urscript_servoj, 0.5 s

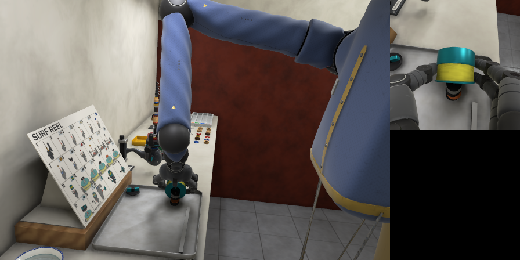R joints 103 0 -144 115 -78 -3 7, 605 -212 61, 13 -66 -74, -98 -20 1, 67, tips 0 -44 176, 15 46 178, -15 44 178. Torso joints 730. Base. Camera 376 808 578, 16 -95 -27, -98 -18 7
servoj([1.8051, 0.0029, -2.5062, 2.0045, -1.3576, -0.0506, 0.1182])
rq_move(143)
set_thumb([0.000, -0.044, 0.176])
set_index([0.015, 0.046, 0.178])
set_middle([-0.015, 0.044, 0.178])
set_torso([0.730])
set_base([0.000, 0.000, 0.0000])

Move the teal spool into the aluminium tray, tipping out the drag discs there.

servoj([1.8070, 0.0036, -2.5235, 2.0016, -1.3470, -0.0532, 0.1101])
rq_move(168)
set_thumb([0.000, -0.023, 0.172])
set_index([0.015, 0.029, 0.175])
set_middle([-0.015, 0.028, 0.175])
set_torso([0.731])
set_base([0.000, 0.000, 0.0004])
